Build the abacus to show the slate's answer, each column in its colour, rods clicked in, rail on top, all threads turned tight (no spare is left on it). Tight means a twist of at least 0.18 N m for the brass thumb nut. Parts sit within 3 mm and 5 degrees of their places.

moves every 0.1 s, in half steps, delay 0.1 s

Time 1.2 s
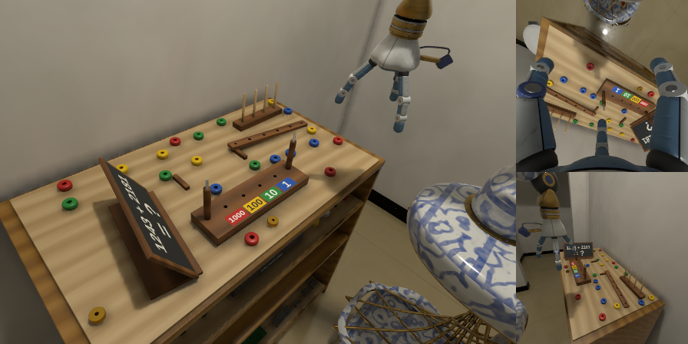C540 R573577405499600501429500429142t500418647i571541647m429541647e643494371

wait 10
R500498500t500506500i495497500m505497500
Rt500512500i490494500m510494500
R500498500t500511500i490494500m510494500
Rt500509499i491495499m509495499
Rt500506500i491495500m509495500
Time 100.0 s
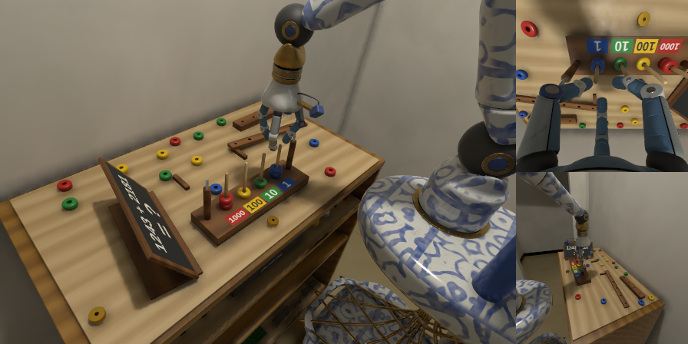C540 R520602404499600501403499474036t500474647i524513646m479512646e588501384

R424534479500506498500t500496500e431536500
R417564477500506500500
R415584473500506502500
R419592476500506502500
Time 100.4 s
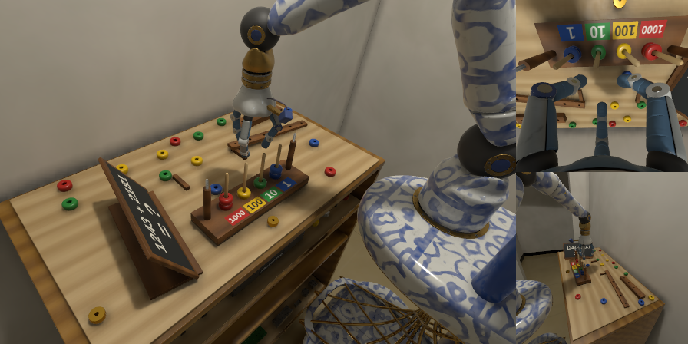C540 R502610399501600501402501479052t500466647i529517646m471517646e569512384

R430590478
R450570484501504504500
R467546491
R485522495
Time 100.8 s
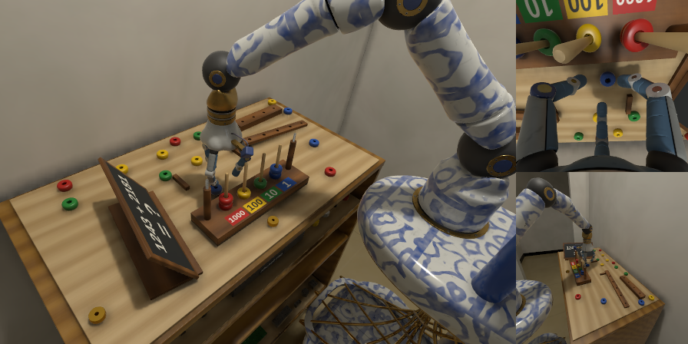C540 R488626395500600501402500482052t500466647i529517646m471517646e556524384

R496508499
hold
hold
hold
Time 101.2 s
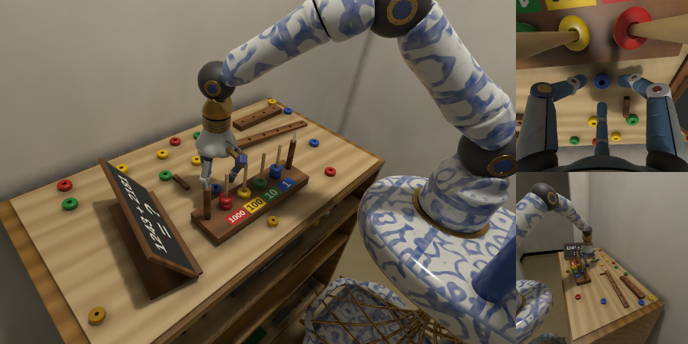C540 R487628395499600501402499482052t500466647i529517646m471517646e555525384

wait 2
R500512500t500505500i496498500m504498500
R502526498
R502530498t500505500i496498500m504498500
R500524500t500505500i496498500m504498500
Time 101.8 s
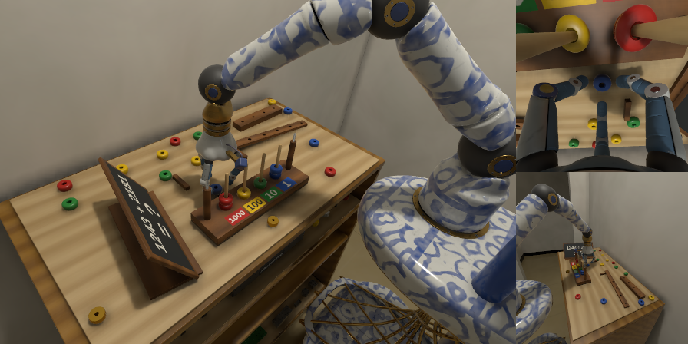C540 R487631395499600501402499482046t500470647i527516646m473516646e555526384

R500518502t500505500i496498500m504498500
R500510502t500505500i497498500m504498500
R500504500t500505500i496498500m504498500
Rt500505500i497498500m504498500
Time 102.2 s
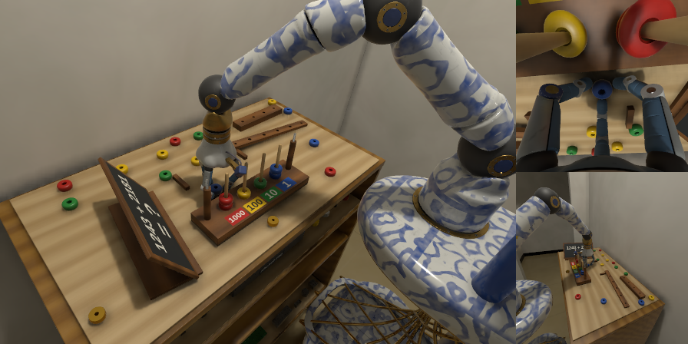C540 R487635395499600501402499482035t500476647i522513646m478513646e553528385

Rt500505500i496498500m504497500
Rt500501500i496497500m500499500
Rt500502499i497498499m503498499
Rt500507497i492495496m509495496
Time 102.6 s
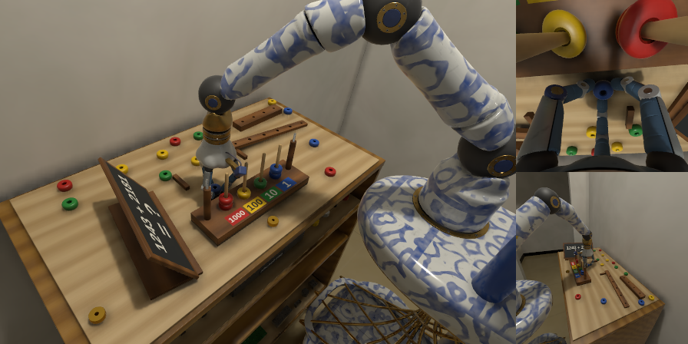C540 R487636395499600501402499482029t500479647i519512647m480512647e553528385

Rt500510495i489494494m513493494
Rt500508497i492495496m510494496
hold
hold
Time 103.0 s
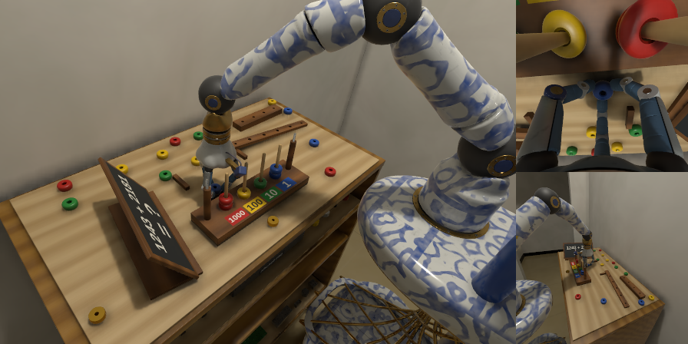C540 R487636395499600501402499482027t500480646i519511646m481512646e553528385

R502462500
R507422503
R535400509498498500500
R563392517498496498500t500509496i490495495m511493494
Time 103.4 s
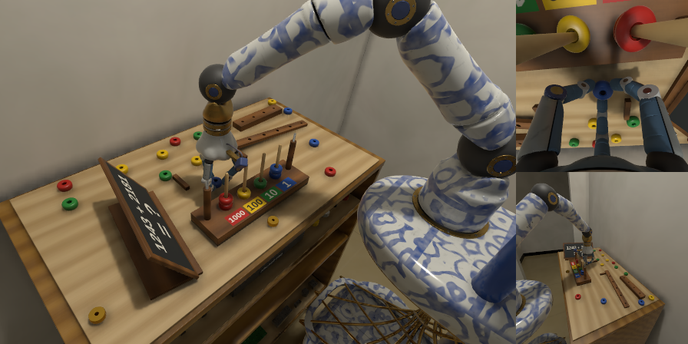C540 R487627395499600501402499482027t500480646i519511646m481511647e556524384

R581392524500494498500t500510496i488494495m512492494
R591400526500494498500t500511495i488494494m513492493
R607430531500492498500
R615462533500492498500
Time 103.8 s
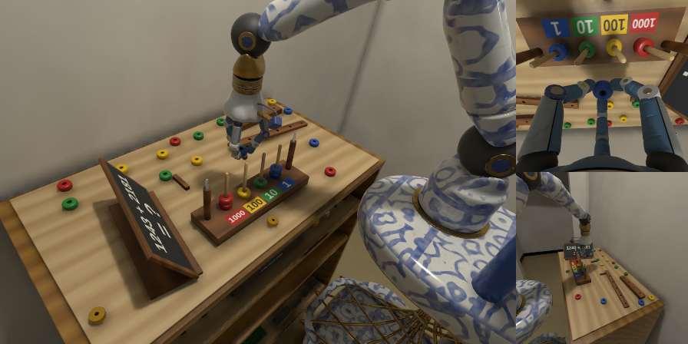C540 R504605399498600500402499478026t500480646i519511646m481511646e575508384

R592488528500494498500
R561504518
R529508510
R509502502
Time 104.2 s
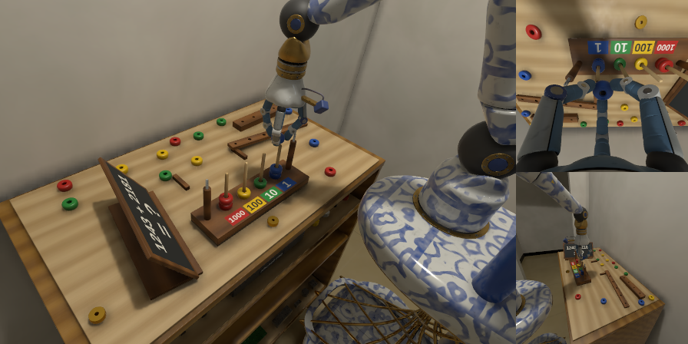C540 R523601405498600500403498474026t500481646i519511646m481511646e591500383

hold
hold
hold
hold
hold
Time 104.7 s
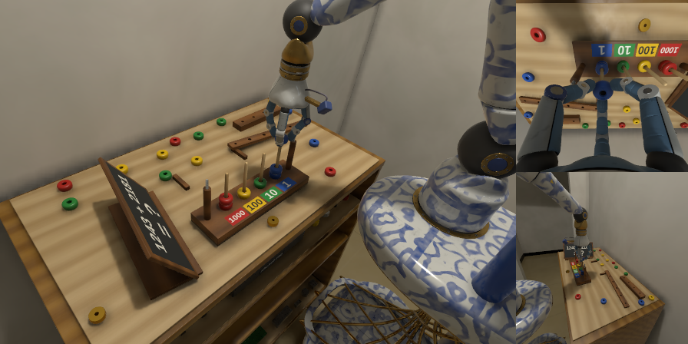C540 R525601405499600500403499474026t500481646i519511646m481511646e592500383

R500506502
R501512504
R501516504
R500520502
R500528500
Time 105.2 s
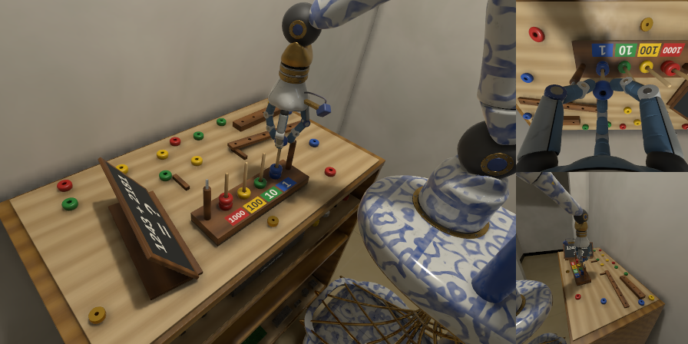C540 R525604405499600500403499474026t500481646i519511646m481511646e590500384

R502534500
R500538500
R500542500
R500542500
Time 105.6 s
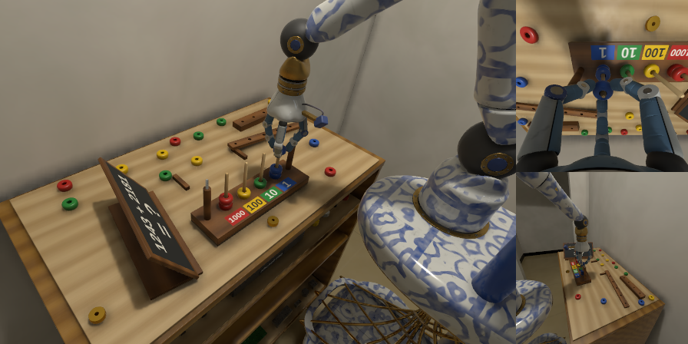C540 R525611405499600500403499474026t500481646i519511646m481511646e587502385

R502538500
R502530500
R500520500
R500510500
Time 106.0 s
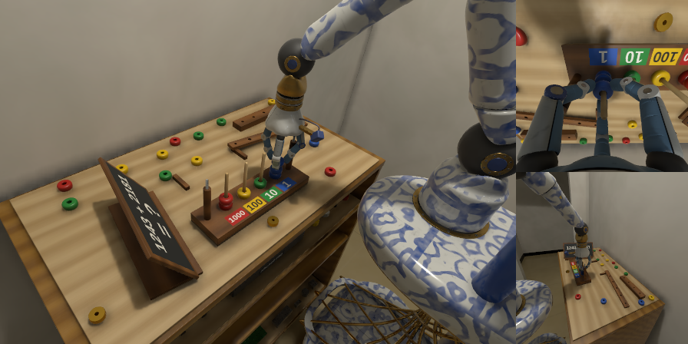C540 R525619405499600500403499474026t500481646i519511646m481511646e583504387

hold
hold
hold
R500498500t500505498i494497498m506495497
R500490500t500501500i499500500m501500500
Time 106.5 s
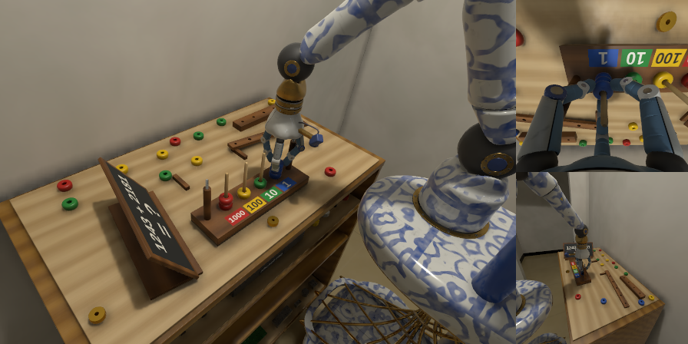C540 R525621405499600500403499474026t500481646i519511646m481511646e582504387

R500460502t500499500i501500500m499500500
R501428504t500498500i501501500m499501500
R504412507t500498499i502501499m499501499
R510410516t500497500m498501500
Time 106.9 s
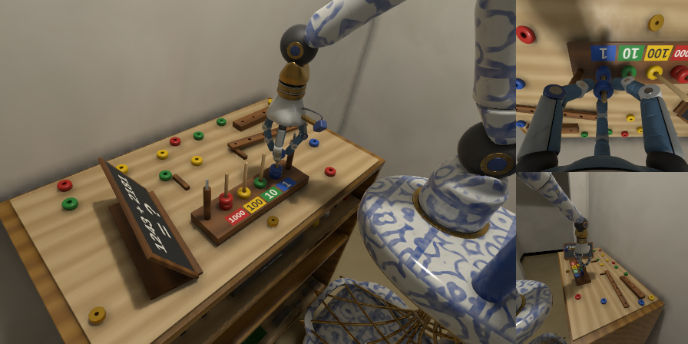C540 R525610406499600500403499474031t500479646i521513647m480513647e587502385

R522426536t500491500i507504500m493504500
R536450556t500489500i508504500m492504500
R551484577i506503501
R560512592t500496500
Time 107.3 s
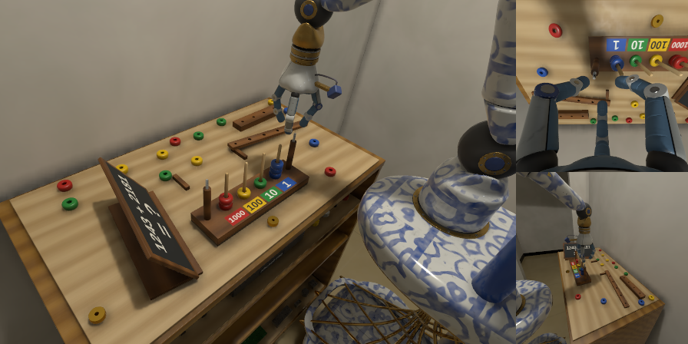C540 R533596418499600500403499474049t500468646i528516646m472516646e597498385

R563542597
R563564597i501500500e481512535
R562578591
R559586584
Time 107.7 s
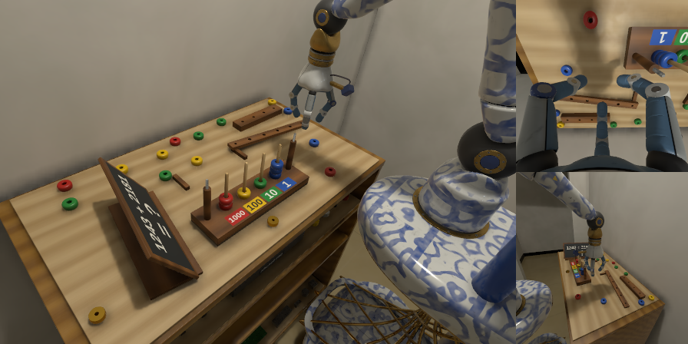C540 R546609438499600499403499474051t500467646i529517647m471517646e594501393

R553588577
R545582568
R533562550
R521540532
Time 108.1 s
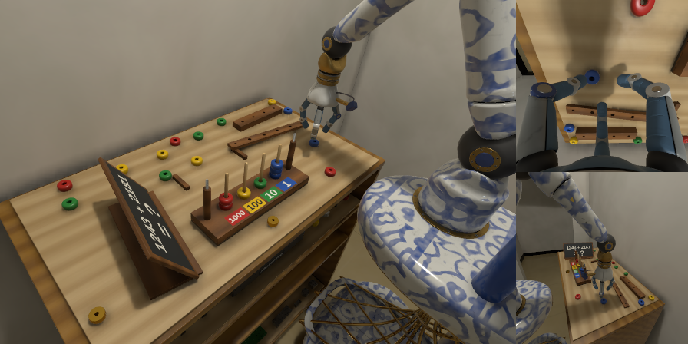C540 R556624452500600499403499474051t500467646i529517647m471517646e590506403

R511520514
R503506504
hold
hold
hold
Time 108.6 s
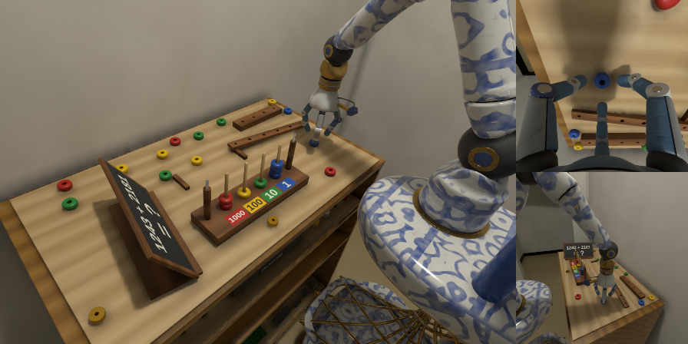C540 R557628455499600500403500474051t500467646i529517647m471517646e589508408

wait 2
R500514500t500504500i496498500m503498500
R500530500
R500532500t500504500i496498500m503498500
R500526500t500504500i496498500m503498500
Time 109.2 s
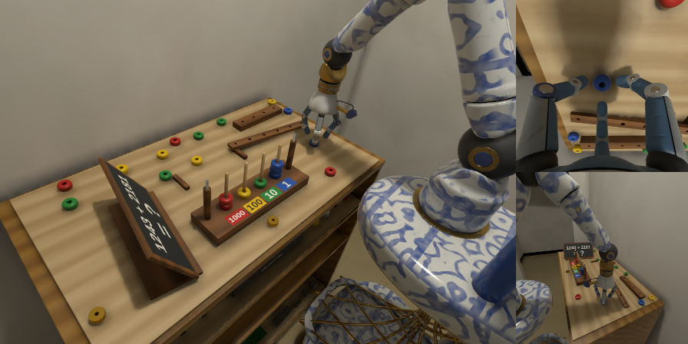C540 R557631455500600500403500474046t500469646i527515647m473516646e587510409

R500518498t500504500i496498500m503498500
R500510500t500504500i496498500m503498500
Rt500504500i496498500m503498500
Rt500504500i496498500m503498500
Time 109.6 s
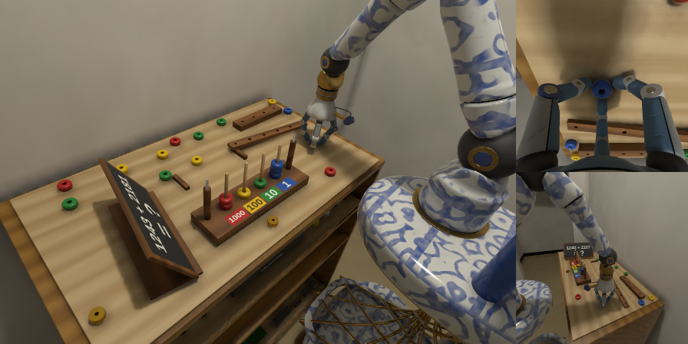C540 R557636455499600500403500474036t500475646i522513647m477513646e586512411

Rt500504500i496498500m503498500
Rt500504500i496497500m503498500
Rt500499500i498499500m503498500
Rt500502499i496498498m503498499
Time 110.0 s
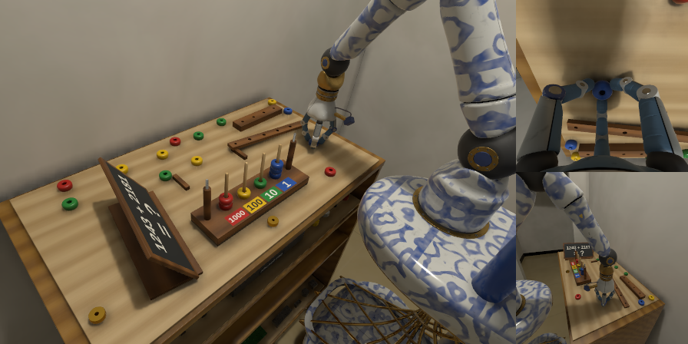C540 R557636455499600500403500474029t500478647i519511647m479512647e586512411

Rt500507497i491495495m508496496
Rt500512495i487492493m513493494
hold
Rt500510496m512493494
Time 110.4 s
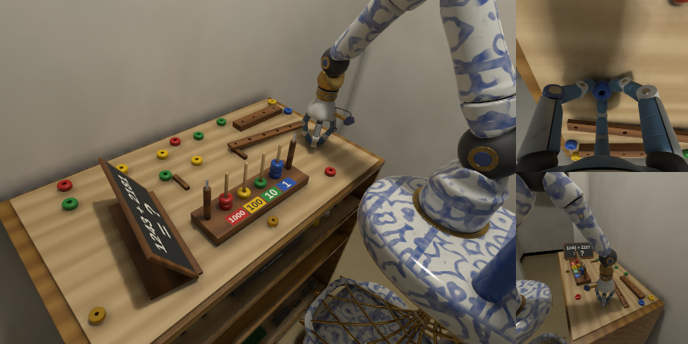C540 R557636455499600500403500474026t500479646i517510646m481511646e586512411

hold
hold
R500472498
R494442491
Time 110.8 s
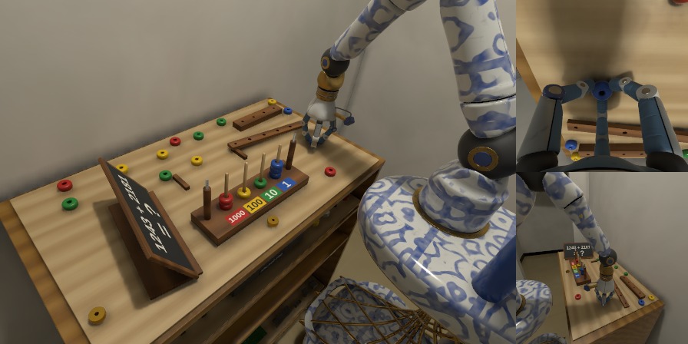C540 R557634455500600500403500474026t500479646i518510646m481511646e587511410

R479422470
R462414447
R452410428
R446408419
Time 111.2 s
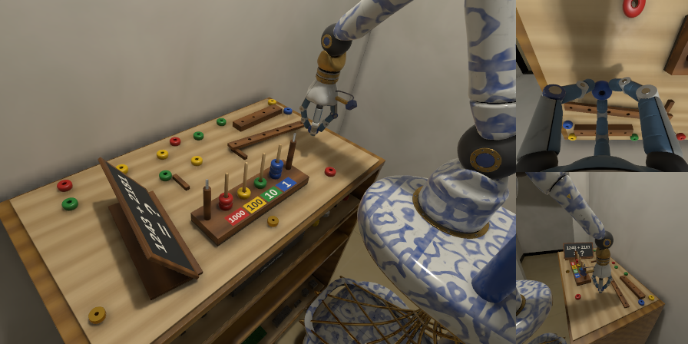C540 R550615444499600501403500474026t500479646i518510646m481511646e592503397

R441414412
R438424409i487494494m511492494
R437442405
R437462405
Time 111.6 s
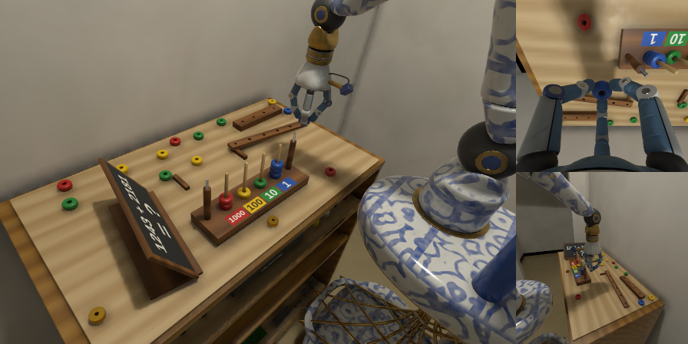C540 R539600427499600501403500474026t500479646i517510646m481511646e597499388

R440488408500498500500
R446510419
R461522439498500500500
R475522460
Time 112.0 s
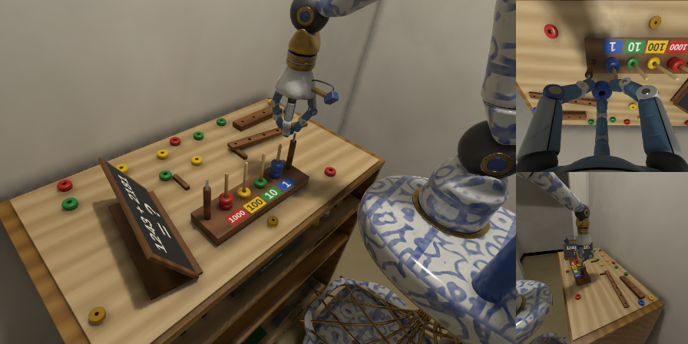C540 R527599408500600502404500474026t500479646i517510646m480511646e594499383

R488514482
hold
R500500500
hold
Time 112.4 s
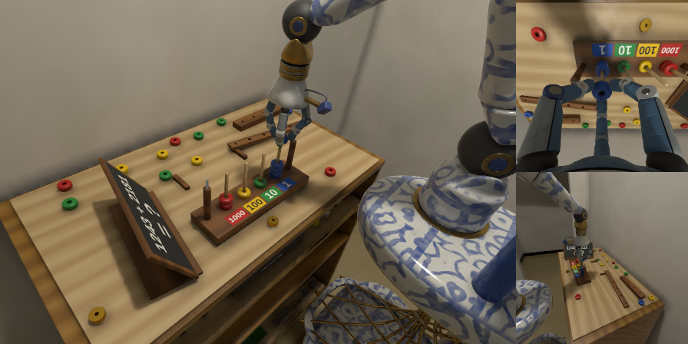C540 R525601405499600501403500474026t500479646i517510646m480511646e591500383

hold
Ri489493495
hold
hold
R500504500
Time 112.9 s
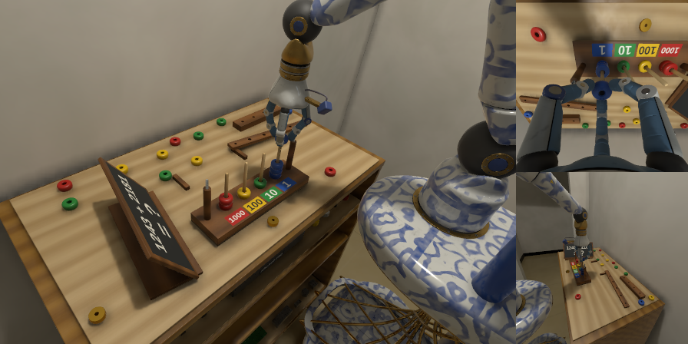C540 R525601405499600501403499474026t500479646i517510646m481511646e591500383

R500510500
R500514500
R500518500
R500528500
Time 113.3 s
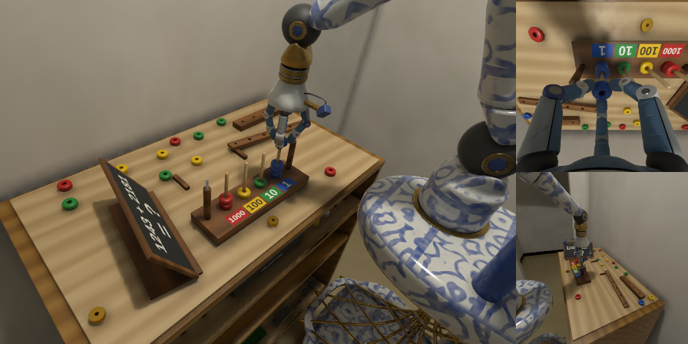C540 R524604405499600501403500474026t500479646i517510646m481511646e590500383

R500536500
R500540500
R502542500
R500534500
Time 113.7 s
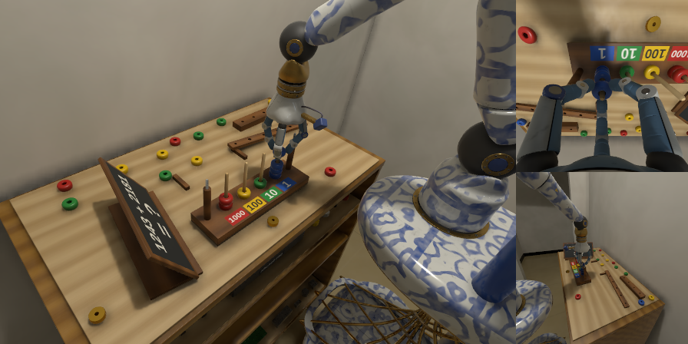C540 R525612405500600501404500474026t500479646i517510646m481511646e587502384

R500522500
R500510500
hold
Rm511491495
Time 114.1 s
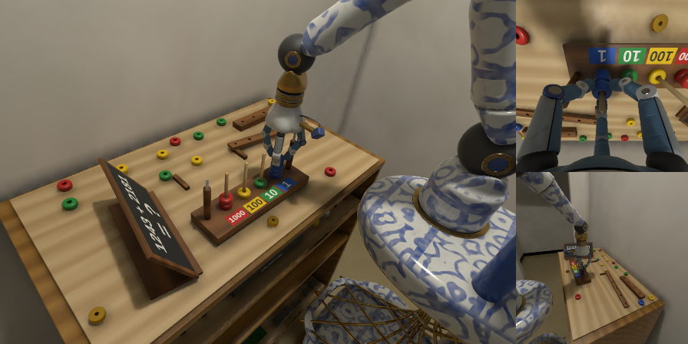C540 R524616405499600501404500474026t500479646i517510646m481511646e584503385

hold
Rt500508497i491495496m508493496
R502498500t500503499i497498499m503498499
R500492500t500499500i501500500m500501500
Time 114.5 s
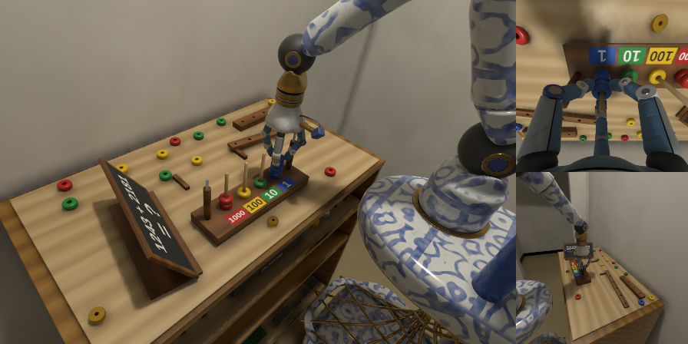C540 R524616405499600501404499474026t500479646i517510646m480510646e584503385

R500468500t500499500i501501500m500501500
R500444500t500498500i502501500m499501500
R500430500t500498500i502501500m498501500
R498428500t500494500i506503500m495503500
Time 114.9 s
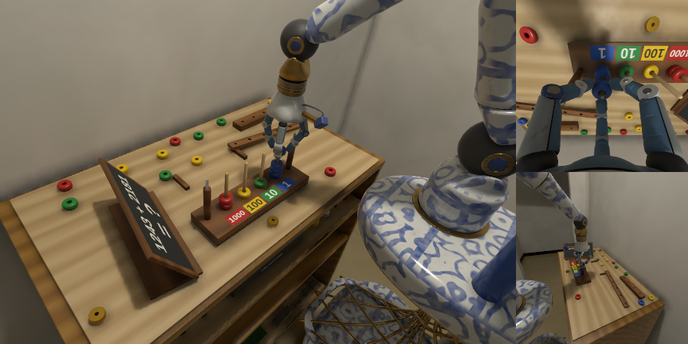C540 R524606405499600501403499474032t500476646i520512646m478512646e590500383

R498442500t500490500i509505500m492505500
R500460500i508505500m494504500
R500480500
hold
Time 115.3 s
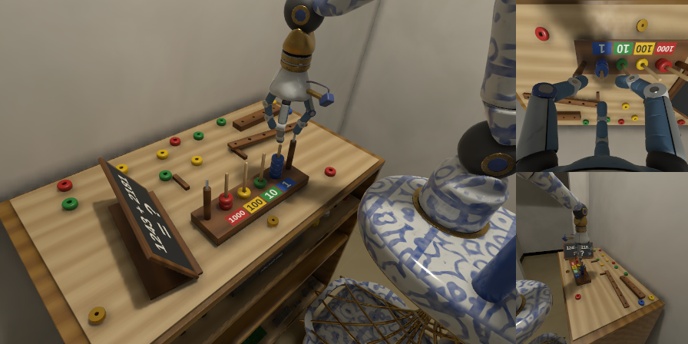C540 R524596405499600501403499474049t500467646i528516646m472516646e593499382

hold
Rm499500500
hold
B500503500
B500508500
B499514500
